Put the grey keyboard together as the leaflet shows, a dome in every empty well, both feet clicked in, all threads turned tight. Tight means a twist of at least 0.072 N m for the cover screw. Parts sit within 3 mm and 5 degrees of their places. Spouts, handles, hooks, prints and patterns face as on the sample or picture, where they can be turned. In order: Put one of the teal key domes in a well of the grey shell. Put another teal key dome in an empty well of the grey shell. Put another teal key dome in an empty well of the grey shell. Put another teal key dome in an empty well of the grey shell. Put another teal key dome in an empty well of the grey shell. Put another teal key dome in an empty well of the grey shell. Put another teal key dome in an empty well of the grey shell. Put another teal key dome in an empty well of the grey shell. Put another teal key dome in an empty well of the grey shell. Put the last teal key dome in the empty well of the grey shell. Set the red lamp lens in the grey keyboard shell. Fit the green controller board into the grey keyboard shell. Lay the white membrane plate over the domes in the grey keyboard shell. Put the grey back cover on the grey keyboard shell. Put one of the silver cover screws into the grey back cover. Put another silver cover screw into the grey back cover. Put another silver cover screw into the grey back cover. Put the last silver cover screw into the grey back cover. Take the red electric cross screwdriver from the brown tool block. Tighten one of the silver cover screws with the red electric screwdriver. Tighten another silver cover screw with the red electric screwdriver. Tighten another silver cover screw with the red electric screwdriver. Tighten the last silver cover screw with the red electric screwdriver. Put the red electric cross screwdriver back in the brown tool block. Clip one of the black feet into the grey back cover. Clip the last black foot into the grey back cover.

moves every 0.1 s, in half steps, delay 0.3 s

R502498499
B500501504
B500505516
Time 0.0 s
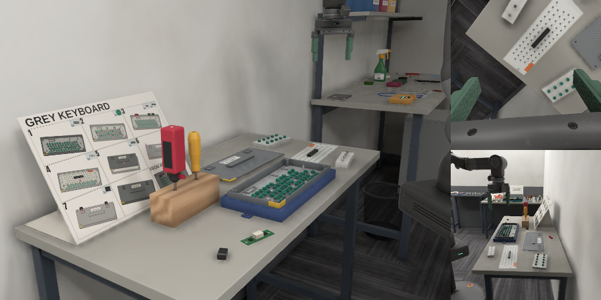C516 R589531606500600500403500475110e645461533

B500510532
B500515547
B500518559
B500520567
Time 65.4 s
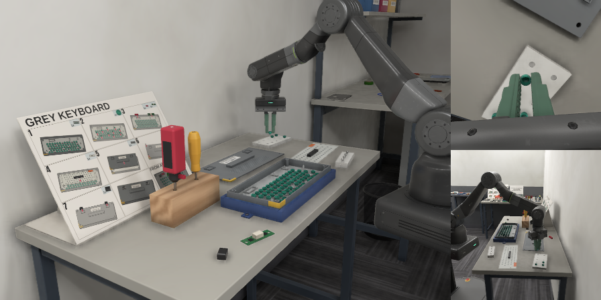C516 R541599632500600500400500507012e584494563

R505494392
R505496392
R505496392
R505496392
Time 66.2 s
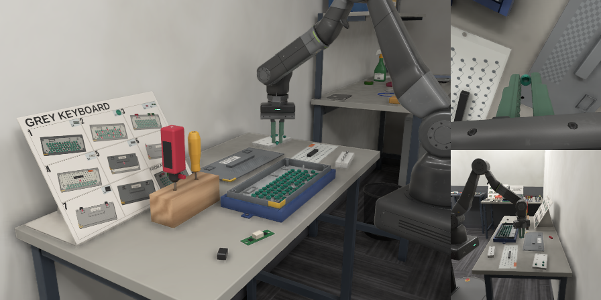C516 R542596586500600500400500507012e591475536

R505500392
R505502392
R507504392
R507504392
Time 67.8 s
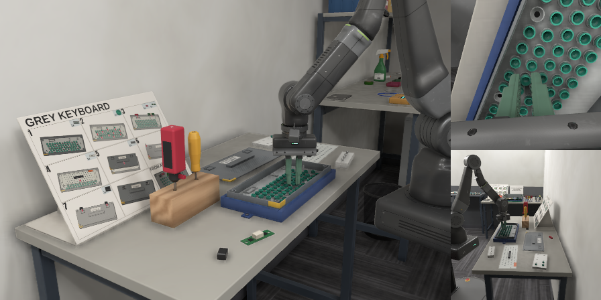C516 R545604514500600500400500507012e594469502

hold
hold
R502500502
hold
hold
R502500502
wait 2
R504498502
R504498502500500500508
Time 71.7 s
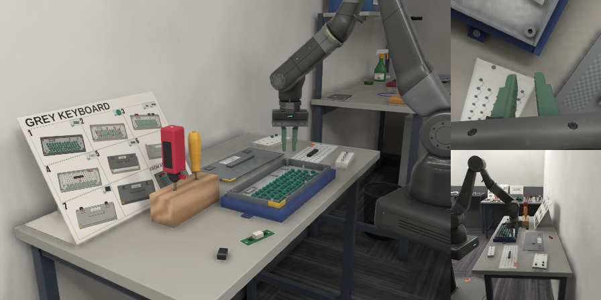C516 R551599578500600499400500507020e594473533

R511500608
R511502608
R511502608
R511504606
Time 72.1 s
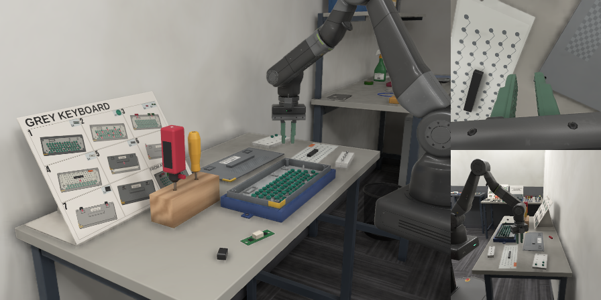C516 R553600602500600499400500507020e593478546

R511504606
R511508606
R511512606
R509516602
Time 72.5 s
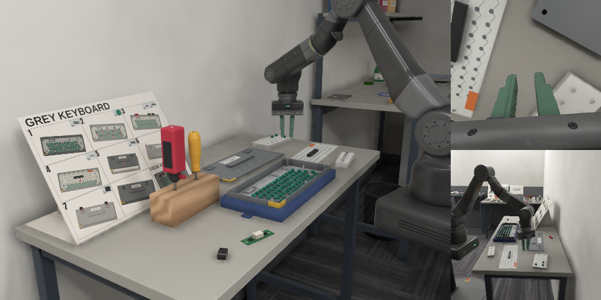C516 R555600625500600499400500507020e591487560

R509522580
R507528554
R502522526
R500514508
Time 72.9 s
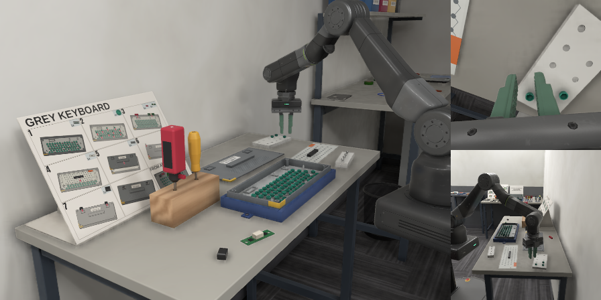C516 R557603648500600499400500507020e590499574

R500506498
R500506498
R500504498
hold
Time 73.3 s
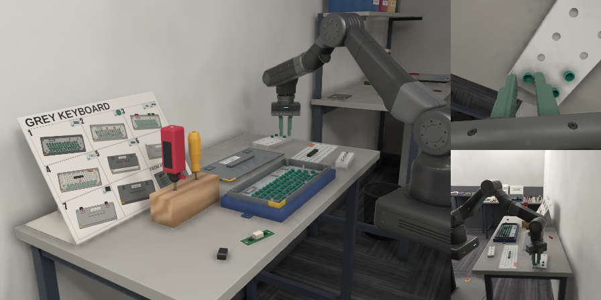C516 R558608655500600500400500507020e590506580

hold
hold
hold
hold
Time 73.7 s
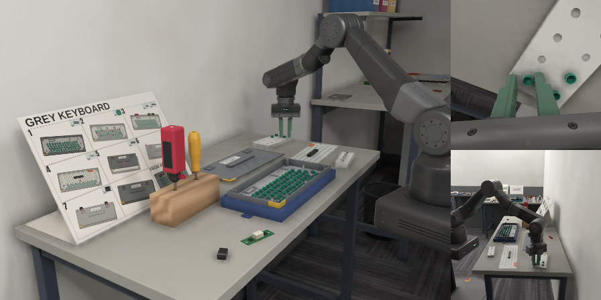C516 R558609655500600500400500507020e589506580

R500498496
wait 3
R498498498
R498496498500500500490
R498498498
hold
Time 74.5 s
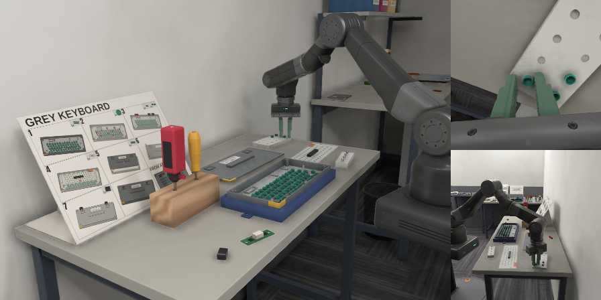C516 R558609655500600500400500507020e589506580

hold
hold
hold
R500490498
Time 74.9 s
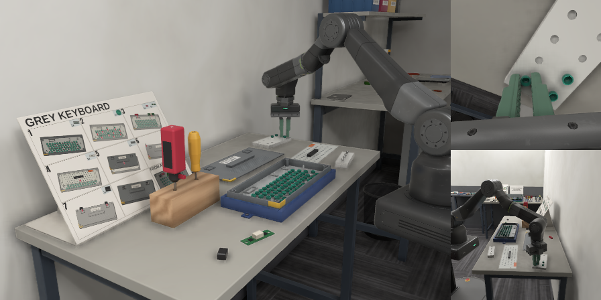C516 R558609655500600500400500507012e589506580

R500480496
R498460482
R496446462
R491448430
R489462402
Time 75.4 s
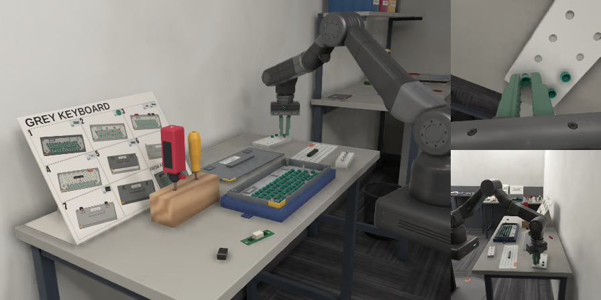C516 R557606655500600500400500507012e589505579

R487476388
R485486386
R487494386
R489498386
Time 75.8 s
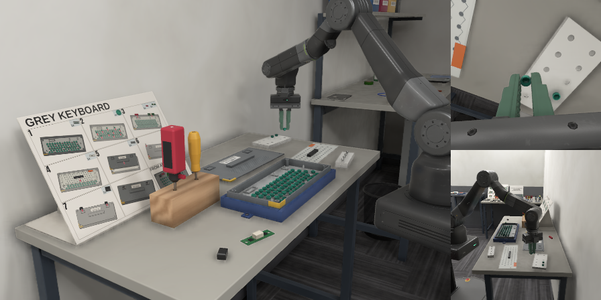C516 R555597638500600500400500507012e591493569

R493498386
R495498386
R499498386
R505500386
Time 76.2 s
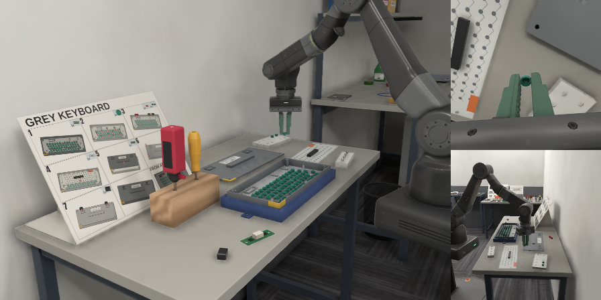C516 R552596614500600500400500507012e592482554

R509500386
R513498386
R515498386
R519498388
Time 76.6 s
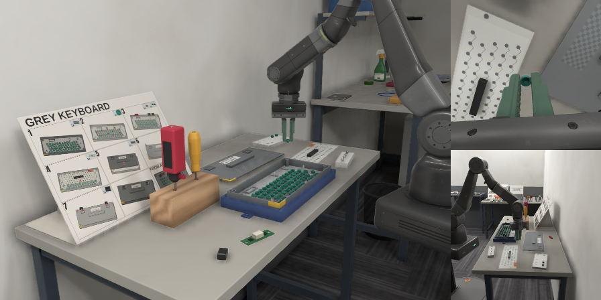C516 R552596590500600500400500507012e595475540

R523500388
R525502388
R525510390
R523516394
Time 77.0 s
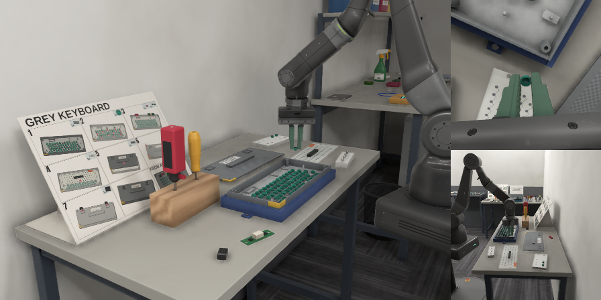C516 R555596566500600500400500507012e600468527

R519526418
R513534446
R506530474
R502518492
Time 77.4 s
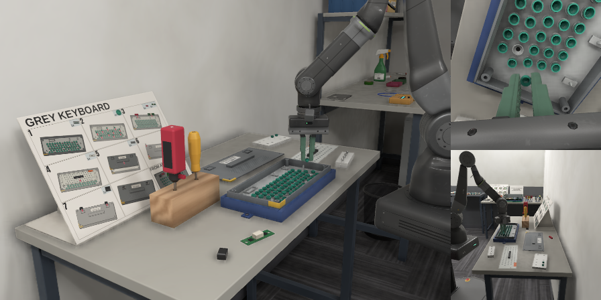C516 R560599543500600501400500507012e605465515

R500510500
R502508500
hold
hold
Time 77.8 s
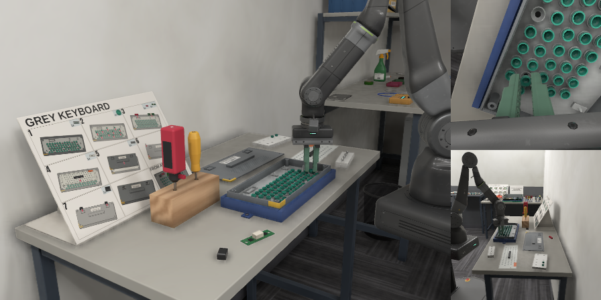C516 R561604538500600500400500507012e602466513

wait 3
R502500502
hold
R502500502
hold
hold
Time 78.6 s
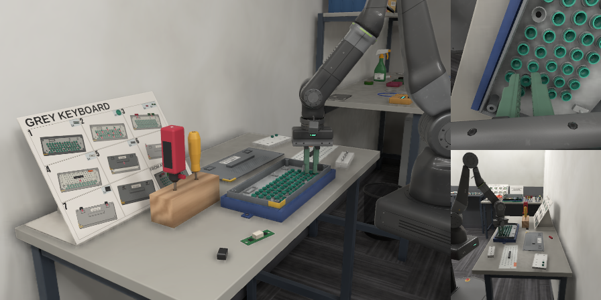C516 R561605538500600500400500507012e601466514

R500500500500500502508
hold
R502498500500500500500
hold
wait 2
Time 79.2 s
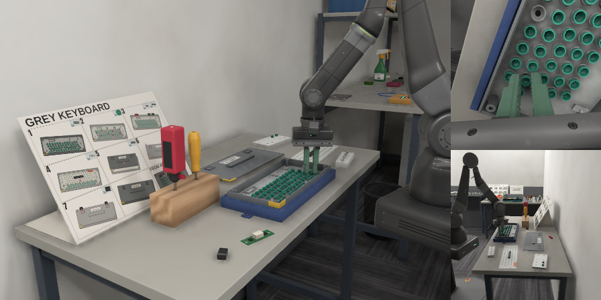C516 R561605538500600500400500507012e600466514

hold
hold
hold
R502492500
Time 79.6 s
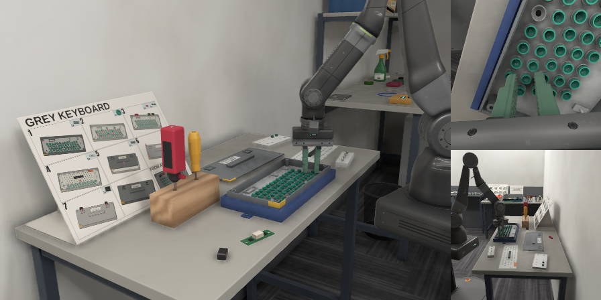C516 R561605538500600500400500507020e601466514

R502482504
R502470522
R503464544
R503468572
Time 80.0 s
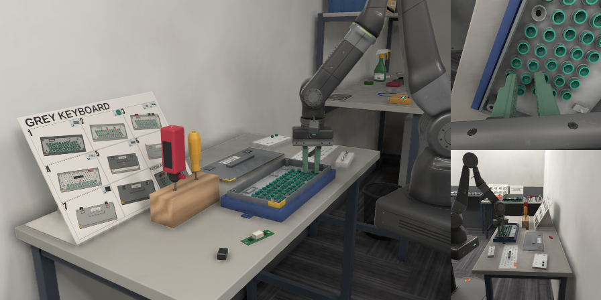C516 R561604538500600500400500507020e601466514

R503478594
R503488606
R503494608
R503498606
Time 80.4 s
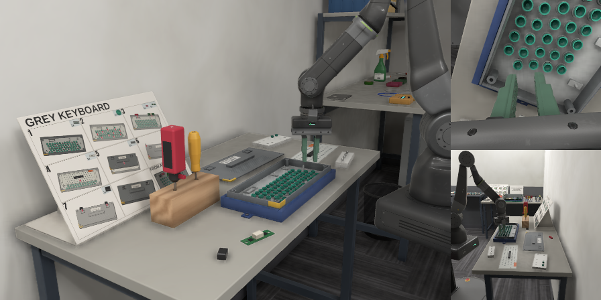C516 R562598547500600500400500507020e606464516

R503498606
R499500606
R497500606
R493500606
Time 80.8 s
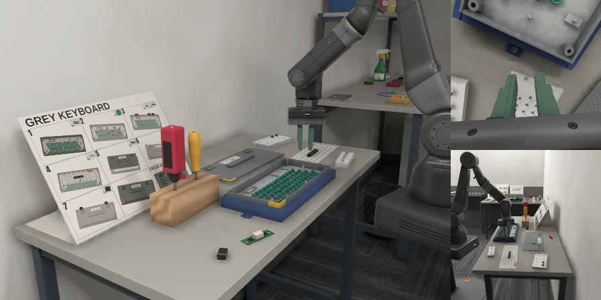C516 R562596570500600499400500507020e604467527

R491498606
R487498604
R483500602
R479500602
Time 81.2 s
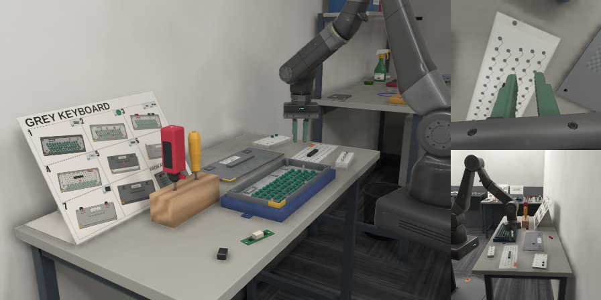C516 R561596593500600499400500507020e599472539

R477498600
R473498600
R471500600
R469504600
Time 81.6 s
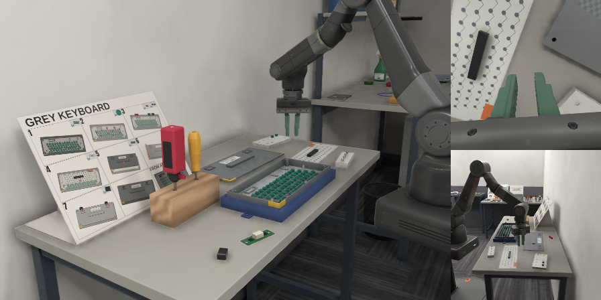C516 R558596615500600499400500507020e595480553

R469510598
R471520594
R473530588
R481540564
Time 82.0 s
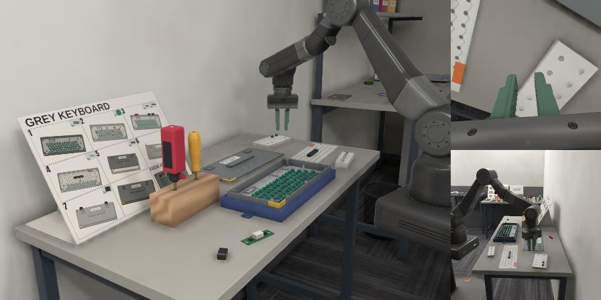C516 R551597637500600499400500507020e589492566

R488544536
R496532512
R500516502
R502506498
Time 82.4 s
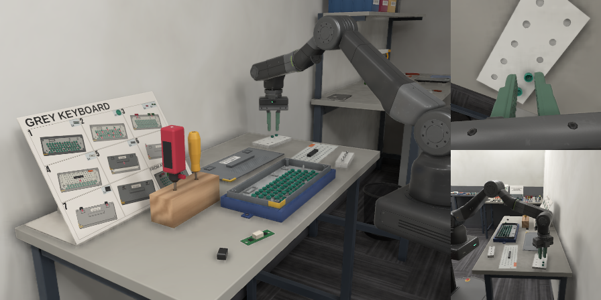C516 R546603655500600499400500507020e584509578

R500506498
hold
hold
hold
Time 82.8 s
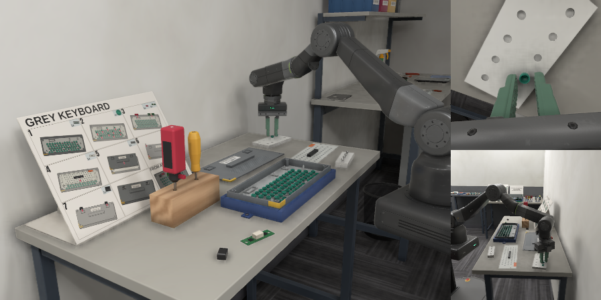C516 R545608657500600500400500507020e583513580

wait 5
R502498496
R504498494500500500490
hold
hold
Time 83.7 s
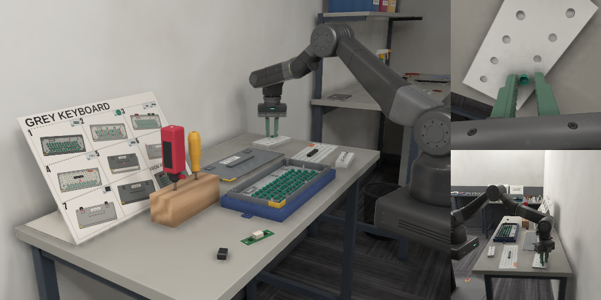C516 R545609657500600500400500507020e583513580

hold
hold
R502498498
hold
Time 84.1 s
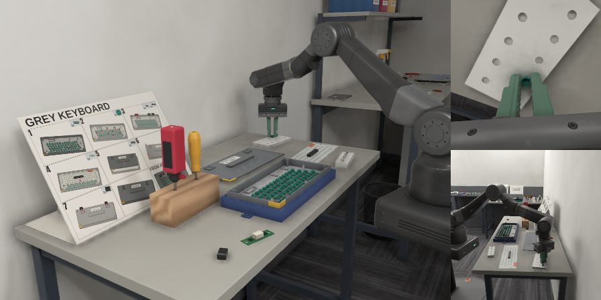C516 R545609656500600500400500507012e583512580

hold
R502490498
R500480496
R500468478502496500500
R499460454500492500500
R497460426500488500500
R497468404500486500500
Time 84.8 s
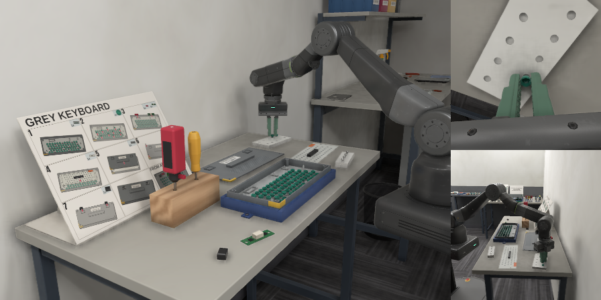C516 R546607656500600500400500507012e583511580

R497478394500484500500
R497482392500484500500
R497488392500484500500
R497490390500482500500
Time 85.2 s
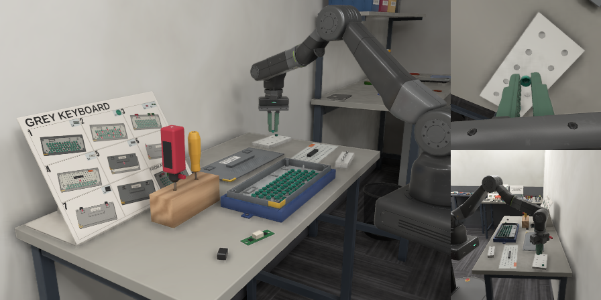C516 R545600642500600500400500499012e585499570

R497492390498482500500
R497494392498482500500
R497496392500482500500
R497496392500480500500
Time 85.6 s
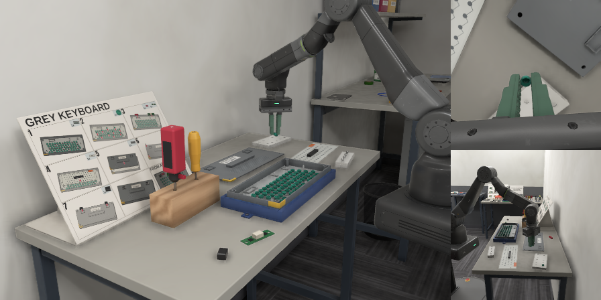C516 R544597619500600501401500487012e587486555

R497496392498480500500
R499498392498480500500
R499498392500480500500
R497498392500480500500
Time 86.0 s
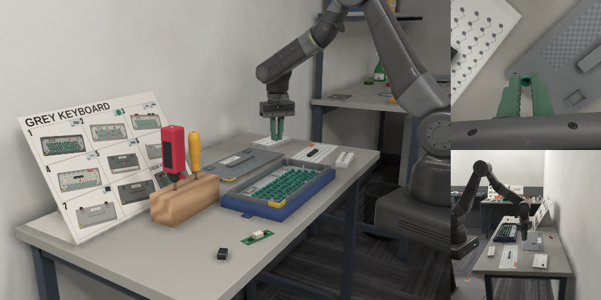C516 R543596596500600501404500473012e590478542

R497498392498482500500
R497500392498482500500
R499500392500480500500
R499500392500480500500
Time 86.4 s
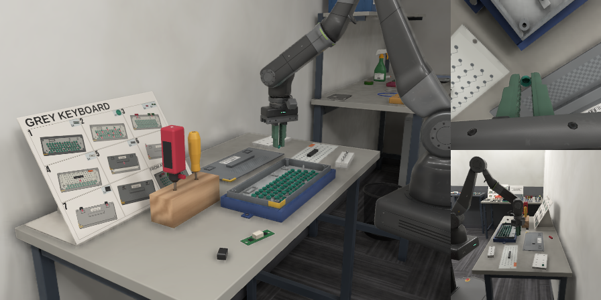C516 R542596573500600501409500459012e592472529

R499500392498482500500
R497500392498482500500
R497502392498482500500
R497504394498482500500
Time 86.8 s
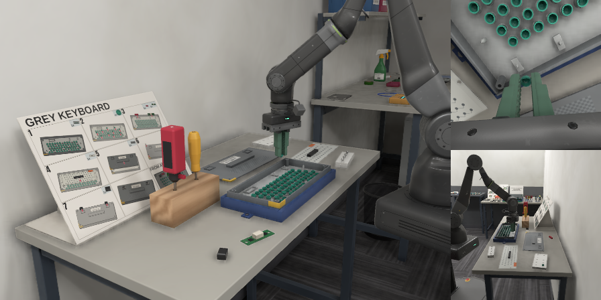C516 R541596550500600501416501446012e595469518

R497506394500482502500
R499508394500484500500
R499510394498484500500
R497514398498486500500
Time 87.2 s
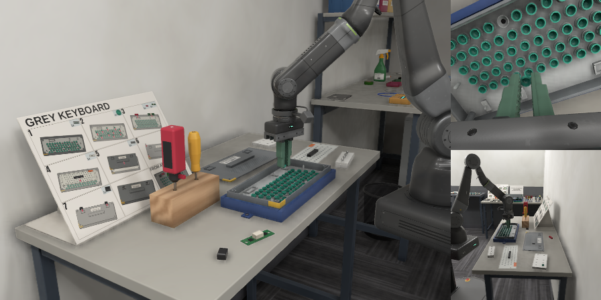C516 R540597527500600500423500436012e597467508

R497520418498488500500
R499524444498492500500
R500522472498496500500
R500516492
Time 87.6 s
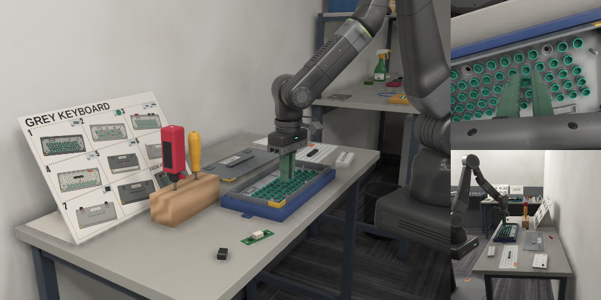C516 R540599504500600501431501427012e596468498

R500510500
R502508502
hold
hold
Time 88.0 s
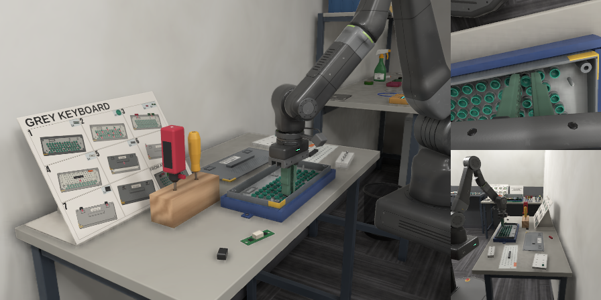C516 R539604497500600500434500425012e593470494

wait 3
R502500502
R502500504
hold
hold
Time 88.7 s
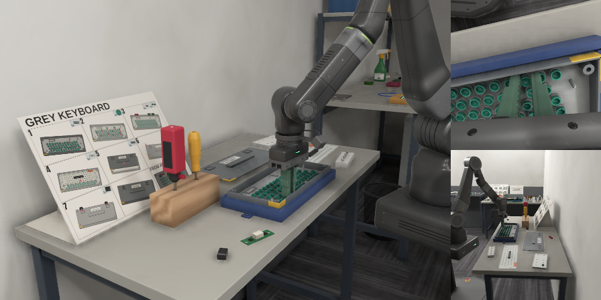C516 R539605497500600500434500425012e592470494

hold
R500498500500500500508
hold
hold
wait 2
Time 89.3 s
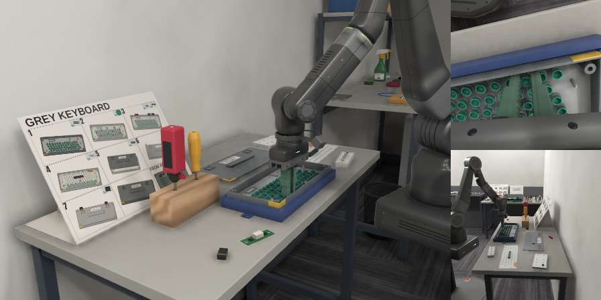C516 R539605497500600500434500425012e592470494

hold
hold
hold
hold
